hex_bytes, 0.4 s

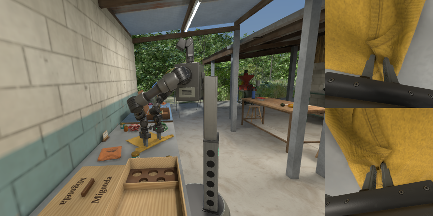R -63 583 1430, 0 100 0, -70 0 71, 14. L -181 583 1293, 0 100 0, 70 0 -72, 21. Base. Camera 602, -1 19 98, 100 5 0

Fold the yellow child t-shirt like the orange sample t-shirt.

7FC7FA7FF80B7F37FFEB7807805802800800800ED3800800800
